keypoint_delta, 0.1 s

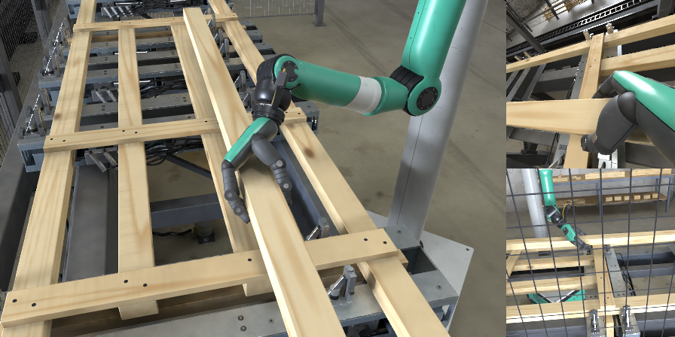R 21 545 658, 37 61 -70, -92 32 -21, 45, tips 17 20 153, 27 97 155, 6 74 156. Camera 680, 0 57 82, 100 0 0

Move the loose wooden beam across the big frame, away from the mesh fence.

R532509511492493493520485496t506526496i503475495m501484494
